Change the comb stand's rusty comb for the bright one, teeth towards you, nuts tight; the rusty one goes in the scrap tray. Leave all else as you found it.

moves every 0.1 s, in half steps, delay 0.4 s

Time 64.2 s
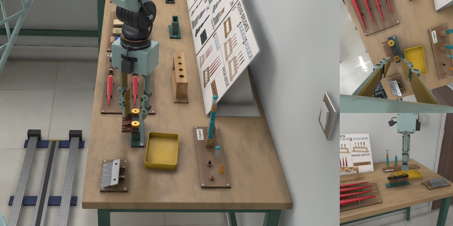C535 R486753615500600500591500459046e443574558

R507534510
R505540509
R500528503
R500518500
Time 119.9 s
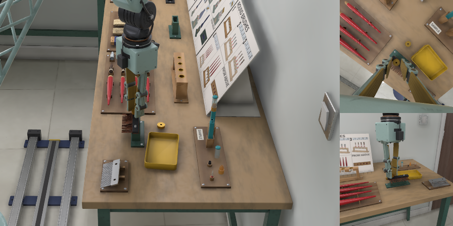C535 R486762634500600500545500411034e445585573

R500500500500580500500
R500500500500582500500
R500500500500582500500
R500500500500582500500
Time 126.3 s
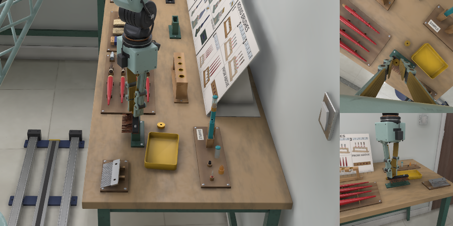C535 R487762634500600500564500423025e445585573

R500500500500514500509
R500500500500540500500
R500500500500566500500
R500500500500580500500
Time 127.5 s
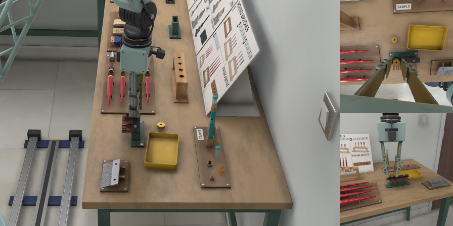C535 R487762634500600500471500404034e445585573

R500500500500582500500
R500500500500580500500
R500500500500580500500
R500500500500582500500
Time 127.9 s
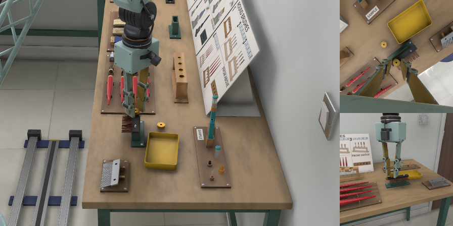C535 R487762634500600500421500439034e445585572

R500500500500582500500
R500500500500580500500
R500500500500580500500
R500500500499580501500
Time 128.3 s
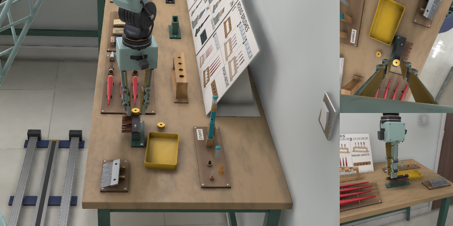C535 R487762634500600500400500495034e445585572

R500500500499580501500
R500500500500580500500
R500500500500580500500
R500500500500580500500
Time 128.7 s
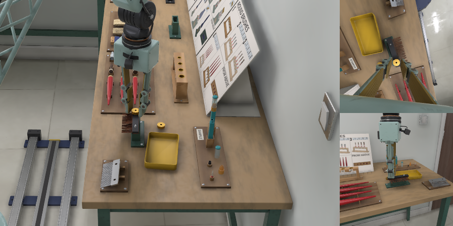C535 R486762634500600500415500553034e445585573

R500500500500582500500
R500500500500582500500
R500500500500580500500
R500500500500580500500
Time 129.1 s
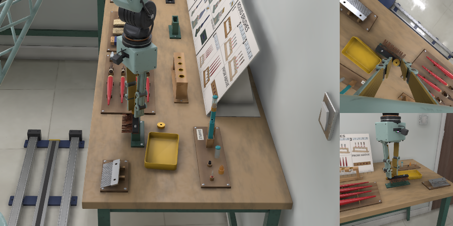C535 R487762634500600500461500592034e445585573

R500500500500580500500
R500500500500580500500
R500500500500582500500
R500500500500582500500
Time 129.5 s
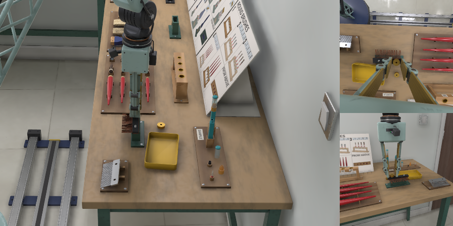C535 R487762634500600500521500598034e445585573

R500500500500574500481
R500500500500548500500
R500500500500512500500
R500500500500468500500
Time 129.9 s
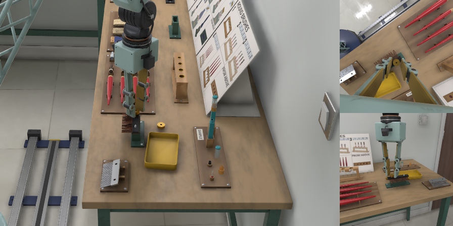C535 R487762634500600500574500567034e445585573

R500500500500432500500
R500500500500418500500
R500500500500416500500
R500500500500418500500
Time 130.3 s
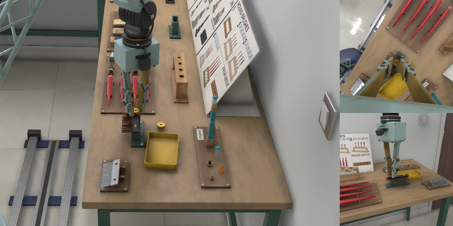C535 R487762634500600500581500558026e445585573

R500500500500418500500
R500500500500418500500
R500500500500418500500
R500500500500418500500
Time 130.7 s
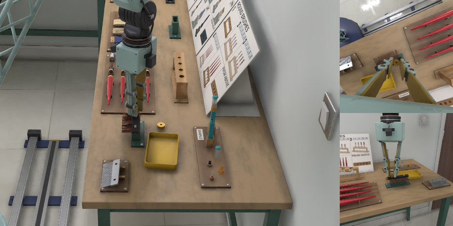C535 R487762634500600500532500595025e445585573

R500500500500418500500
R500500500500418500500
R500500500500418500500
R500500500500418500500
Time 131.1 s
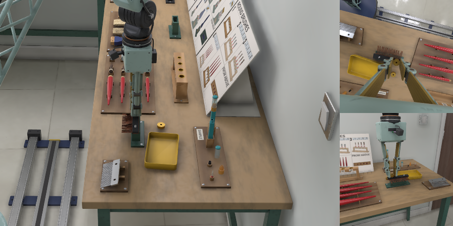C535 R487762634500600500471500596025e445585573

R500500500500418500500
R500500500500418500500
R500500500500418500500
R500500500500418500500
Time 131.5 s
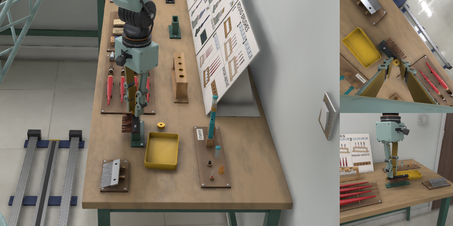C535 R487762634500600500421500561025e445585573

R500500500500418500500
R500500500500418500500
R500500500500418500500
R500500500500418500500
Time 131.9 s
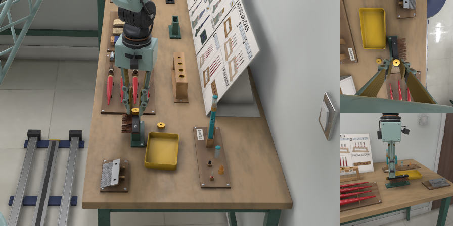C535 R487762634500600500400500503025e445585573

R500500500500418500500
R500500500500418500500
R500500500499418501500
R500500500500418500500
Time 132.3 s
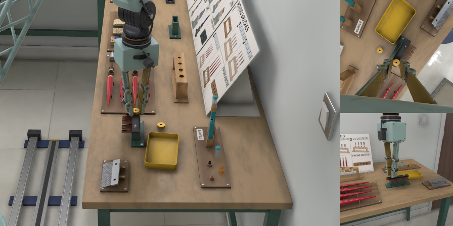C535 R487762634500600500417500445025e445585572

R500500500500418500500
R500500500500416500500
R500500500500418500500
R500500500500418500500
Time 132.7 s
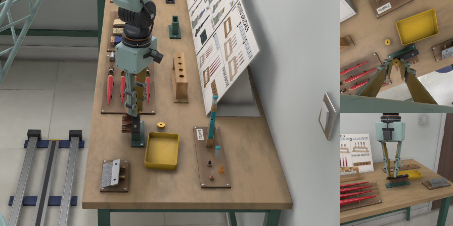C535 R487762634500600500464500407025e445585572

R500500500500418500500
R500500500500418500500
R500500500499428499500
R500500500500458500500
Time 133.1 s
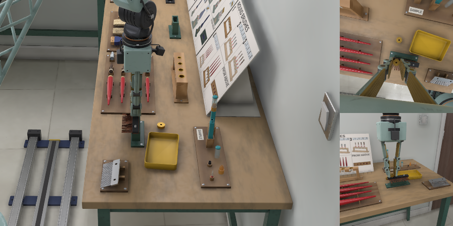C535 R487761634500600500525500403025e445585572

hold
hold
R500500500500504500510
R500500500500514500508
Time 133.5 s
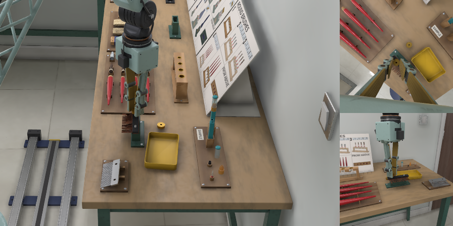C535 R487761634500600500568500427025e445585572

R500500500500540500500
R500500500500568500500
R500500500500582500500
R500500500500582500500
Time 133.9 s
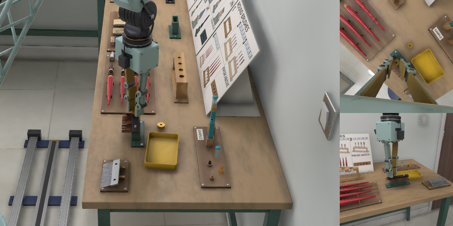C535 R487761634500600500565500424026e445585572

R500500500500582500500
R500500500500582500500
R500500500500582500500
R500500500500582500500
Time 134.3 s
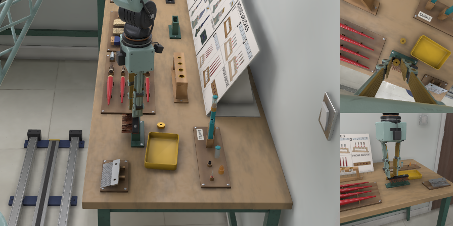C535 R487761634500600500515500401034e445585572

R500500500500582500500
R500500500500582500500
R500500500500582500500
R500500500500582500500
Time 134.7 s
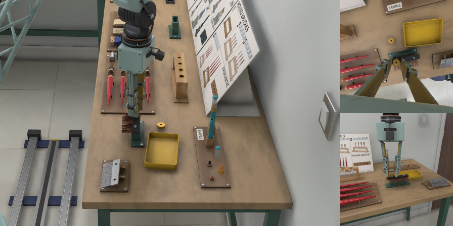C535 R487761634500600500455500411034e445585572

R500500500500582500500
R500500500500584500500
R500500500500582500500
R500500500500582500500
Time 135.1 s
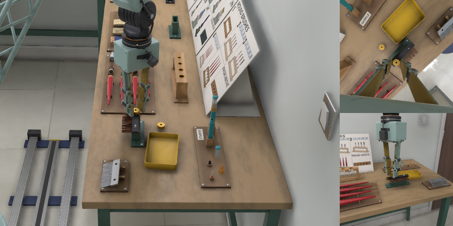C535 R487761634500600500411500454034e445585572

R500502500500582500500
R500502500500582500500
R500500500500582500500
R500498500501582501500
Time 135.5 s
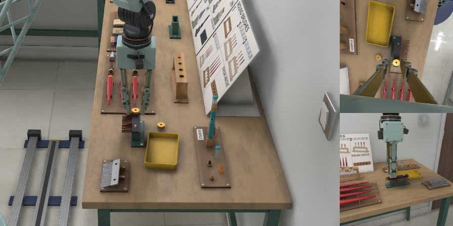C535 R487761634500600500401500515034e445585572

R500500500501582501500
R500500500500582500500
R499500501500582500500
R500500500500582500500
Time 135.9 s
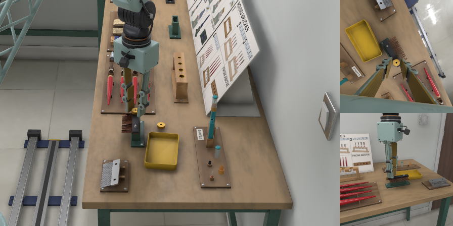C535 R486761634500600500428500570034e445585572

R501500499500582500500
R500500500500582500500
R500500500500582500500
R500500500500582500500
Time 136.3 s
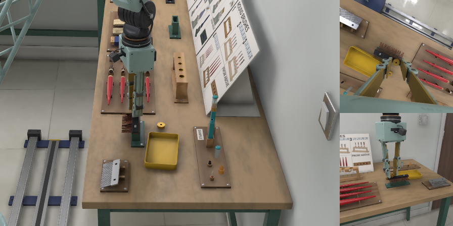C535 R486762634500600500482500598034e445585572

R500500500500582500500
R500500500500582500500
R500500500500584500500
R500500500500584500500
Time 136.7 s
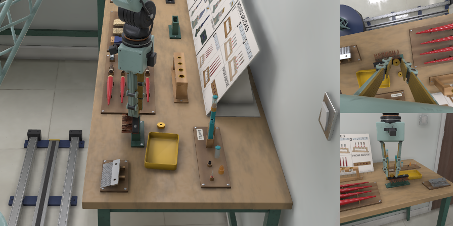C535 R487762634500600500543500590034e445585573

R500500500500582500500
R500500500500572500481
R500500500500546500500
R500500500500520500500
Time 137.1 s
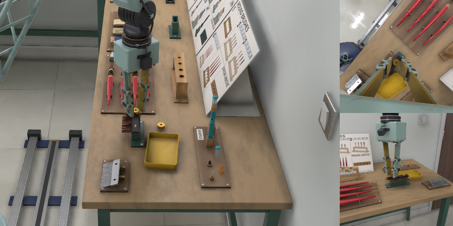C535 R487761634500600500588500548034e445585573

hold
hold
hold
hold
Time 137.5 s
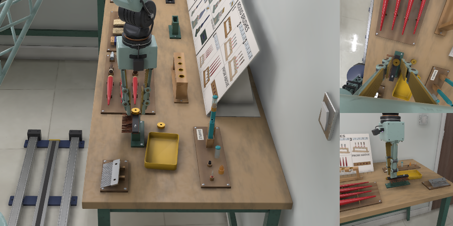C535 R487762634500600500599500513027e445585573

R500500500500466500500
R500500500500432500500
R500500500500420500500
R500500500500420500500
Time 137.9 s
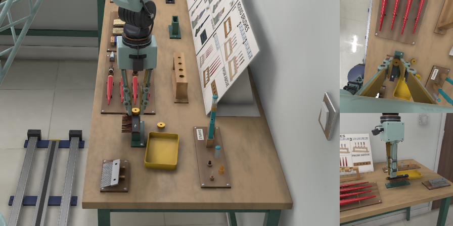C535 R487762634500600500599500513026e445585573

R500500500500420500500
R500500500500420500500
R500500500500420500500
R500500500500420500500
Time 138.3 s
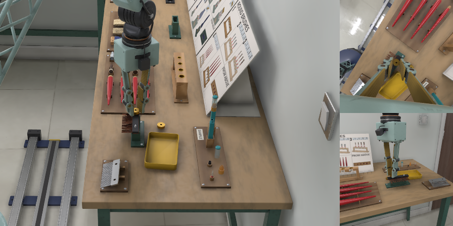C535 R487761634500600500578500563026e445585573

R500500500500420500500
R500500500500420500500
R500500500500420500500
R500500500500418500500
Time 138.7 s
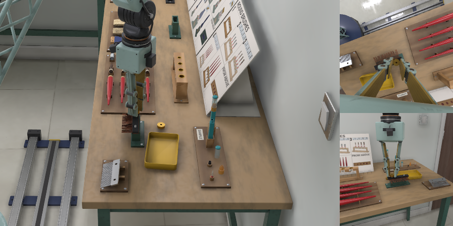C535 R487761634500600500528500596026e445585572

R500500500500418500500
R500500500500420500500
R500500500500420500500
R500500500500420500500
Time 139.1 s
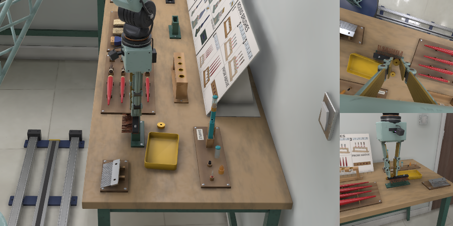C535 R487761634500600500468500595026e445585572

R500500500500420500500
R500500500500420500500
R500500500500418500500
R500500500500420500500
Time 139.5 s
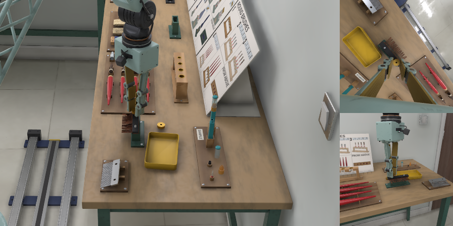C535 R487761634500600500420500560026e445585572

R500500500500420500500
R500500500500420500500
R500500500500420500500
R500500500500420500500
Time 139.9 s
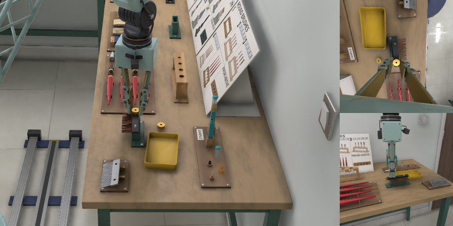C535 R487761634500600500400500503026e445585572

R500500500500420500500
R500500500500420500500
R500500500500420500500
R500500500500420500500
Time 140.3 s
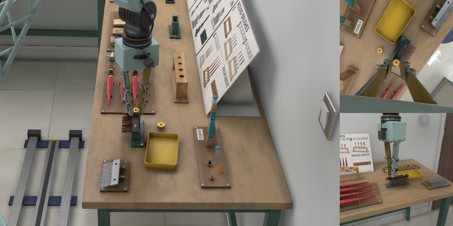C535 R487761634500600500416500445026e445585572

R500500500499418499500
R500500500500420500500
R500500500500420500500
R500500500500420500500
